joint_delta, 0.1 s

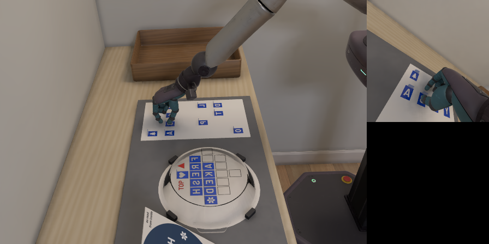R joints -13 66 -13 75 17 0 1, 729 52 29, 7 -1 -100, 99 -10 7, 4, tips 15 33 124, 16 61 125, 6 43 74, -10 40 66, -21 39 60. Torso joints 756. Base. Camera 636 947 750, 3 -77 -63, -100 0 -4

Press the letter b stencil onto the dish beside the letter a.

R500500500500500500500496t500504500i500495500m500500500r500500500l500500500 B500500500
